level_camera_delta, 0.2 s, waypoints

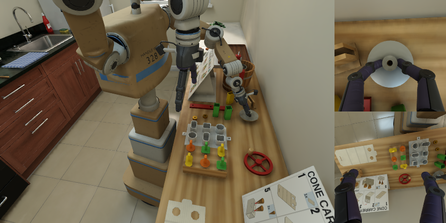R 40 307 446, 0 100 0, 39 0 92, 126, tips 0 -74 146, 0 74 147. L 434 712 788, 49 86 -11, -21 0 -98, 24, tips 0 20 146, 0 -20 146. Base. Camera 760, -4 65 76, 100 6 0

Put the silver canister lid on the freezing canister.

R500500500i500500500 L500453504500493500486t500484494i500523490
